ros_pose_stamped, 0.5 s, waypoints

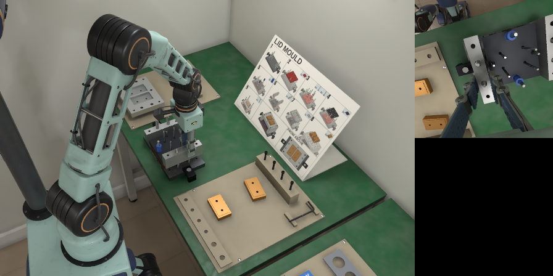R 356 270 84, 0 1 -100, -17 99 0, 23. Base. Camera 115 -566 1059, 23 64 -73, 94 -33 1
pose: {position: {x: 0.3556, y: 0.2702, z: 0.0839}, orientation: {x: -0.086, y: 0.996, z: 0.002, w: 0.002}}
gripper: {position: 0.0233}
base: {forward: 0.0000, left: 0.0000, turn_left: 0.000}

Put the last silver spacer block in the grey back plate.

pose: {position: {x: 0.3543, y: 0.2698, z: 0.0724}, orientation: {x: -0.086, y: 0.996, z: -0.001, w: 0.000}}
gripper: {position: 0.0095}
base: {forward: 0.0000, left: -0.0001, turn_left: 0.000}
